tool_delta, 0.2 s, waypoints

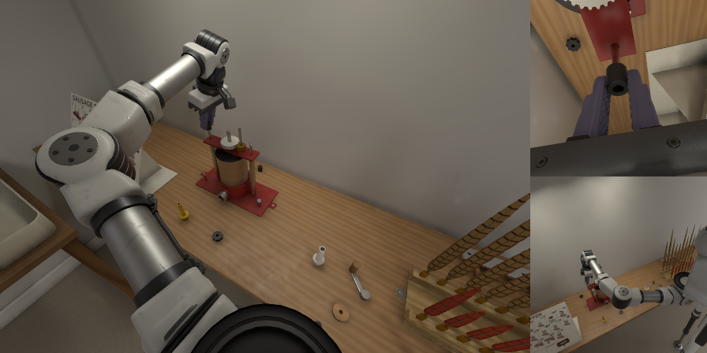R -182 357 596, -26 95 15, -51 0 -86, 18. Base. Camera 618, 0 70 71, 100 0 0

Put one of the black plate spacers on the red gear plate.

R501500503500500500482 B500500500
